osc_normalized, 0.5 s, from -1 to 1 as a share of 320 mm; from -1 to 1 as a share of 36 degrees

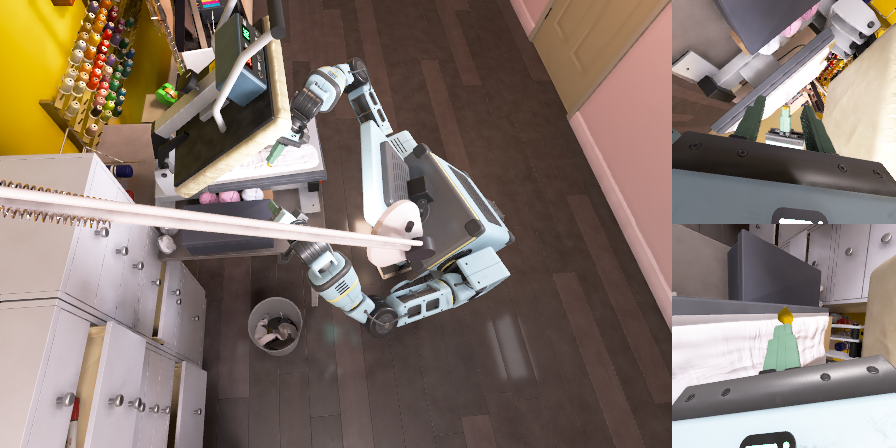R 551 -318 1014, 70 20 -69, 70 3 72, 0. L 597 -127 1031, 9 -88 -47, 55 -35 76, 46. Camera 727 413 1986, -24 -40 -88, -90 42 5

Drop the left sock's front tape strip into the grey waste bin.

[0.063, 0.225, -0.030, 0.303, -0.153, -0.318, 1.00, 0.000, 0.000, 0.000, 0.000, 0.000, 0.000, 0.17]
